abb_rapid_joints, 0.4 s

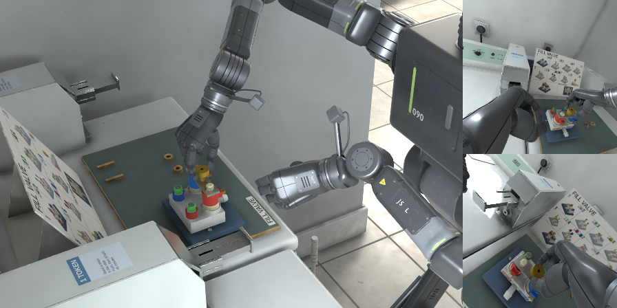R joints 120 54 -127 112 73 -45 51, 492 -223 142, 0 0 -100, 96 26 0, 13, tips 15 27 124, 16 66 125, 7 45 63, -10 43 56, -22 42 51. L joints 68 37 -69 127 36 -60 115, 430 -43 214, 7 -81 -58, -100 -8 0, 6, tips 15 -31 124, 15 -63 126, 6 -43 74, -10 -40 66, -21 -39 59. Torso joints 375. Base. Camera 1008 991 1141, -35 -73 -59, -89 46 -3
T_ROB_R: MoveAbsJ [120.4,53.7,-126.9,112.1,72.8,-45.3,51.5], vmax, fine, tool0;
T_ROB_R: g_MoveTo 13.4;
T_ROB_R: Set_thumb [15.1,27.5,124.1];
T_ROB_R: Set_index [15.8,66.5,125.5];
T_ROB_R: Set_middle [6.6,45.3,62.7];
T_ROB_R: Set_ring [-9.9,42.8,56.1];
T_ROB_R: Set_little [-21.9,41.8,50.6];
T_ROB_L: MoveAbsJ [68.3,37.2,-69.0,126.8,36.2,-59.6,115.5], vmax, fine, tool0;
T_ROB_L: g_MoveTo 6.5;
T_ROB_L: Set_thumb [15.1,-31.5,124.1];
T_ROB_L: Set_index [15.3,-62.6,125.6];
T_ROB_L: Set_middle [5.9,-43.3,74.1];
T_ROB_L: Set_ring [-10.0,-40.0,65.9];
T_ROB_L: Set_little [-21.4,-39.3,59.2];
Set_torso [374.5];
Set_base [0.0,0.0,0.0];

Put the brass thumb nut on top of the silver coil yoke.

T_ROB_R: MoveAbsJ [115.8,41.9,-121.2,112.2,65.2,-76.8,103.5], vmax, fine, tool0;
T_ROB_R: g_MoveTo 0.0;
T_ROB_R: Set_thumb [17.9,42.4,120.1];
T_ROB_R: Set_index [17.6,51.6,121.3];
T_ROB_R: Set_ring [-10.0,43.1,56.0];
T_ROB_R: Set_little [-21.5,41.8,50.5];
T_ROB_L: MoveAbsJ [68.2,37.2,-69.1,126.7,36.1,-59.5,115.5], vmax, fine, tool0;
T_ROB_L: g_MoveTo 6.6;
T_ROB_L: Set_thumb [15.6,-31.5,124.0];
T_ROB_L: Set_index [15.1,-62.4,124.9];
T_ROB_L: Set_middle [6.2,-43.4,73.8];
T_ROB_L: Set_ring [-10.0,-40.0,65.8];
T_ROB_L: Set_little [-21.1,-39.4,59.3];
Set_torso [375.3];
